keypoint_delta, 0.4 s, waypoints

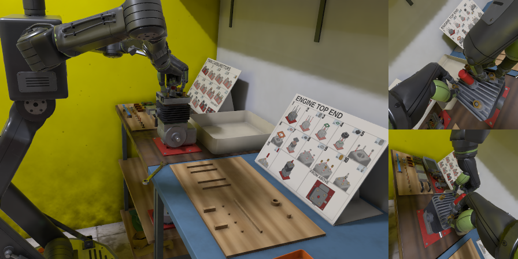R -91 318 1240, 1 99 14, 42 -13 90, 1, tips 14 36 124, 16 58 126, 6 44 68, -10 39 60, -21 40 55. L -50 322 1331, 5 100 -7, -98 6 18, 0, tips 16 -36 124, 16 -59 126, 6 -44 70, -10 -40 62, -21 -40 56. Base. Camera 559, 2 35 94, 100 -4 0

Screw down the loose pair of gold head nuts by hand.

R497499507500500495509504475t502512496i502486495m500500496r500501498l501501498 L505501504499500501482501488t500487496i502513496m500500496r500499496l500500497
